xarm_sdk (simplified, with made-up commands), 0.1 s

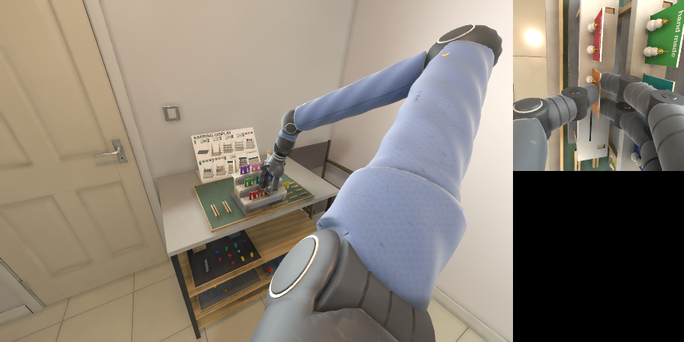R 426 -810 129, 32 -1 -95, 78 -56 27, 0, tips 0 -10 175, 15 8 178, -15 8 177. Base. Head -62 28. Camera 93 -90 654, 41 -77 -48, -88 -47 0
arm.set_servo_cartesian([425.8, -810.4, 128.7, 163.9, -9.6, 57.3])
arm.set_gripper_position(0)
arm.move_thumb(0.0, -9.5, 175.2)
arm.move_index(15.2, 8.2, 177.6)
arm.move_middle(-15.2, 7.9, 176.8)
base.move(0.0, 0.0, 0.0)
head.move(-62.1, 28.4)

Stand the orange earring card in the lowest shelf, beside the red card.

arm.set_servo_cartesian([426.2, -811.8, 128.1, 163.5, -9.6, 57.3])
arm.move_thumb(0.0, 14.6, 161.7)
arm.move_index(15.2, -12.6, 167.4)
arm.move_middle(-15.2, -11.5, 167.0)
head.move(-62.0, 28.4)
